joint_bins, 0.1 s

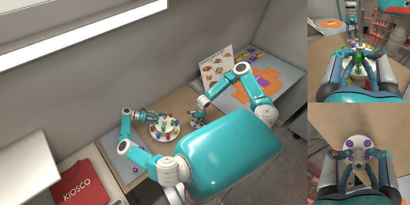R joints 87 47 -108 120 -104 57 -23, 345 -167 77, 0 0 -100, 44 -90 0, 44, tips 0 -28 123, 29 0 123, 0 28 123, -28 0 123. L joints 49 32 -44 54 132 -95 35, 452 126 155, -47 -85 -22, -69 21 69, 24, tips 0 18 123, 19 0 123, 0 -20 122, -18 0 123. Torso joints 502. Base. Camera -134 410 1163, 56 -26 -79, -45 -89 -3

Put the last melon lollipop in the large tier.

128 128 128 128 128 128 128 88 128 128 128 128 128 128 128 128 128 128 128 128 128 127 128 126 128 128 127 18 128 128 128 128 128 128 128 128 128 128 128 128 128 128 128 128
